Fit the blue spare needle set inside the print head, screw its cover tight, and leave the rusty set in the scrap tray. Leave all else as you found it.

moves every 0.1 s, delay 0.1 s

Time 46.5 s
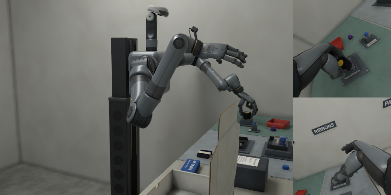C510 R587513550574550545558485420096t517487622i529606623m506607625r482607621e493571548 L652598678499600501406498533041t516482624i526424624m506425624r486457556e584519760

L500503498500450499500
R501501499 L500502498501459500500
L500502499501469500500
L500502500501483500500
hold
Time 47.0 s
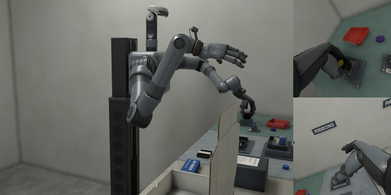C510 R587513550574550545558485420096t517487622i529606623m506607625r482607621e494571548 L652598678500600498409499458041t516482624i526424624m506425624r486457556e593529751

hold
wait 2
L500499499
L500496499501500500500
L500492499502500500500
L500489499
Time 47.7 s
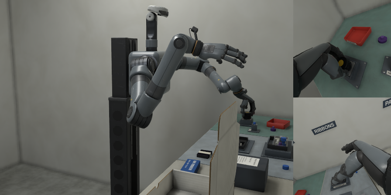C510 R587513551574550545558485420096t517487622i529606623m506607625r482607621e493571548 L652598678499600499410499456041t516482624i526424624m506425624r486457556e593529750

L500492499
L500496500
hold
hold
hold
